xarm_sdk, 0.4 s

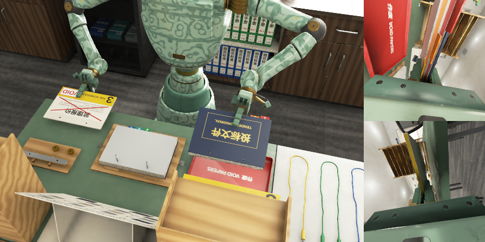R 439 -382 41, 100 1 -4, -4 -1 -100, 5. L 542 321 171, 96 -13 -23, 23 0 97, 17. Base. Camera 1404 352 1147, -64 -17 -75, -26 97 0
right.set_servo_cartesian([438.8, -381.8, 40.6, -92.4, -0.6, -89.4])
right.set_gripper_position(36)
left.set_servo_cartesian([541.8, 321.1, 171.3, 103.2, 1.9, 82.7])
left.set_gripper_position(130)
base.move(0.0, 0.0, 0.0)

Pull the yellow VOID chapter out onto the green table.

right.set_servo_cartesian([432.4, -381.7, 11.1, -90.5, -0.3, -89.7])
right.set_gripper_position(3)
left.set_servo_cartesian([541.4, 321.2, 173.2, 102.3, 1.9, 82.7])
left.set_gripper_position(1)
base.move(-0.2, 0.0, 0.0)
